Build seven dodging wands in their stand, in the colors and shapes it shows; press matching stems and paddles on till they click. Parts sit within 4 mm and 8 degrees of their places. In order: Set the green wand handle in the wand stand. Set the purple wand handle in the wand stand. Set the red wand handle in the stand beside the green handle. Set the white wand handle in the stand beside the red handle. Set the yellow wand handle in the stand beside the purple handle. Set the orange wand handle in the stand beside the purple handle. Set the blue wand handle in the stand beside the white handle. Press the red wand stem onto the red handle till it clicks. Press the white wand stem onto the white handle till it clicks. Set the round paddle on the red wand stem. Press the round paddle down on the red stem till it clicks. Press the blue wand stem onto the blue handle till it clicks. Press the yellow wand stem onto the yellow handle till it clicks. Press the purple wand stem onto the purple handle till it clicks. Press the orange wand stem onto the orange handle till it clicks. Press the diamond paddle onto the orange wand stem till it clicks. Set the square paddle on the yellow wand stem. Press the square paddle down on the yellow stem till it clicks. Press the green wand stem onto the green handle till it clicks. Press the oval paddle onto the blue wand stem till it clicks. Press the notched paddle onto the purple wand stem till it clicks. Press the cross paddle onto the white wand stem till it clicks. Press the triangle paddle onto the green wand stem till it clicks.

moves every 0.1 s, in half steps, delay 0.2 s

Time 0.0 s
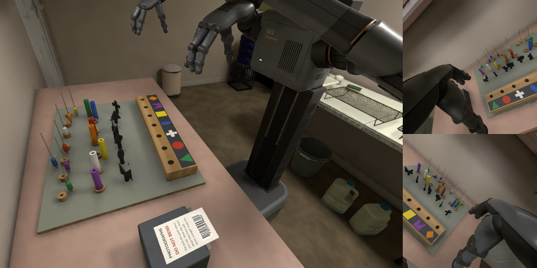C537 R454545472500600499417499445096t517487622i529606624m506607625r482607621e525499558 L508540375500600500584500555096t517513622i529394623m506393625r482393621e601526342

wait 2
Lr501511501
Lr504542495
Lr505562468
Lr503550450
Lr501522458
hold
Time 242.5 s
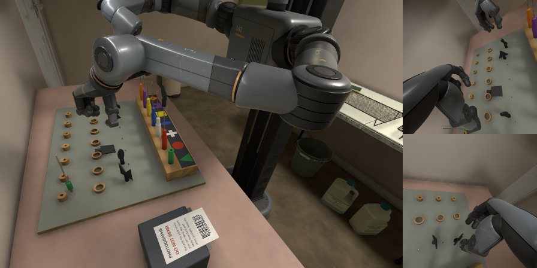C537 R422585432509599490404512527035t517521623i526572625m506573625r487540566e463523517 L438584365494600493583501444028t517484608i527423609m506456574r487460566e545537327

R470472596504462506500 L477590527498532506500e468542530
R472472595504462506500 L488584517498530506500
R473472593504464506500 L495566507498522504500
R473476588503464508500 L499546502499512502500
R475478578501468507500 L501524498499506502500
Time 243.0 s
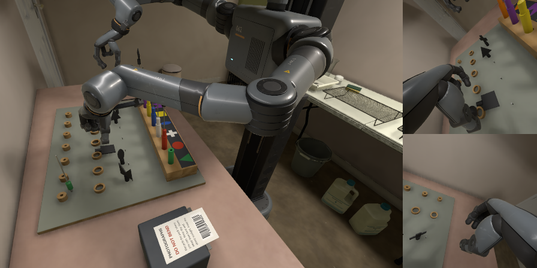C537 R413577458505600497400505493035t517521623i526572625m506573625r487540566e478516540 L429607376489599494563502422028t517484608i527423609m506456574r487460566e534548336

R480482561502474505500
R490490533501486503500 L501500498
R498498510
R500500500
hold
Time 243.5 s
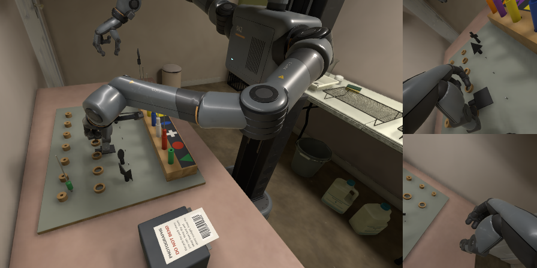C537 R408572477500600499405500468035t517521623i526572625m506573625r487540566e491513550 L429613376487599494558502418028t517484608i527423609m506456574r487460566e533551338

L500502500
L499514502
L499528502
L501528503501500498500
L501522503
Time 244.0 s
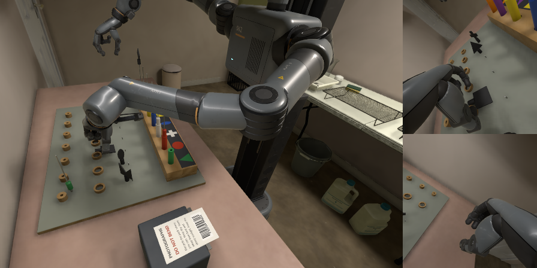C537 R408572477500600499405500468035t517521623i526572625m506573625r487540566e491513550 L429614376487599494558502418028t517484608i527423609m506456574r487460566e533552338

L500512500
hold
hold
hold
L500502500
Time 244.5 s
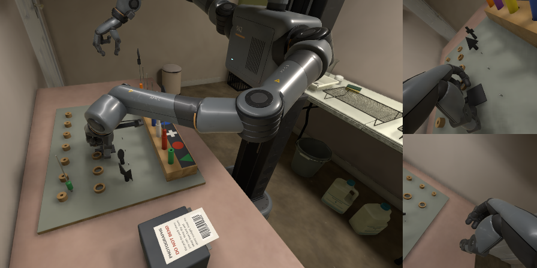C537 R408572477500600499405500468035t517521623i526572625m506573625r487540566e491513550 L429619376488599494558502418028t517484608i527423609m506456574r487460566e532554339

L500504500
L500506500
L500506500
R500500500 L502508501
L502508501
L500500500
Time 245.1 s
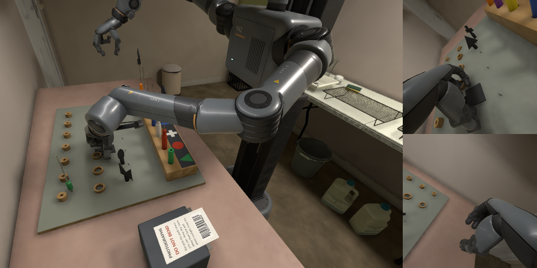C537 R408572477500600499405500468035t517521623i526572625m506573625r487540566e491513550 L429621376488599494558502418028t517484608i527423609m506456574r487460566e532555340

Li500499500
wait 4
Lt500499499i500501500
Lt500495500i499505500
Lt500495500
Lt500496500i499505500
Lt500497500i499505500
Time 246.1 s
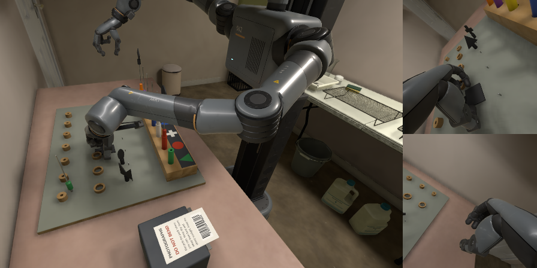C537 R407572477500600499405500468035t517521623i526572625m506573625r487540566e491513550 L429621376488599494558502418024t517482608i526426609m506456574r487460566e532555340

Lt500502500i500501500
Lt501499499i500502499m500500499r500500499
Lt501498499i500502499m500500497r500500497
Lt501496499i500504499
Lm500500497r500500497
Lt500497500m500500497r500500497
Li500504499m500500497r500500497
